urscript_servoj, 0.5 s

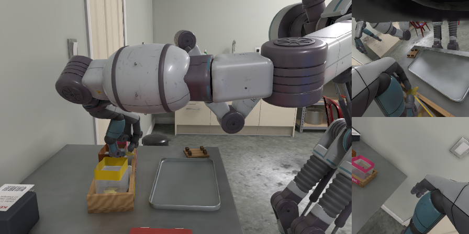R joints 52 8 -5 125 7 -115 9, 667 -189 210, 0 0 -100, 100 0 0, 119, tips 21 -14 152, 30 130 154, 6 130 155. L joints 99 40 -76 63 117 -95 -101, 776 271 122, -2 -4 -100, 54 84 -4, 7, tips 25 -37 133, 27 -74 135, 9 -55 81. Torso joints 463. Base. Camera 713 1006 418, -10 -96 -26, -99 10 0
servoj([0.9120, 0.1359, -0.0860, 2.1881, 0.1297, -2.0048, 0.1627]) # right
rq_move(0) # right
set_thumb([0.021, -0.014, 0.152]) # right
set_index([0.030, 0.130, 0.154]) # right
set_middle([0.006, 0.130, 0.155]) # right
servoj([1.7249, 0.7037, -1.3351, 1.1019, 2.0342, -1.6575, -1.7554]) # left
rq_move(241) # left
set_thumb([0.025, -0.037, 0.133]) # left
set_index([0.027, -0.074, 0.135]) # left
set_middle([0.009, -0.055, 0.081]) # left
set_torso([0.463])
set_base([0.000, 0.000, 0.0000])

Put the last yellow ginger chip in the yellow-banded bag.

servoj([0.9132, 0.1355, -0.0846, 2.1890, 0.1313, -2.0066, 0.1626]) # right
servoj([1.7575, 0.6059, -1.3438, 0.8624, 1.9968, -1.7228, -1.8777]) # left
rq_move(255) # left
set_thumb([0.025, -0.040, 0.132]) # left
set_index([0.028, -0.071, 0.134]) # left
set_base([0.000, 0.000, -0.0001])
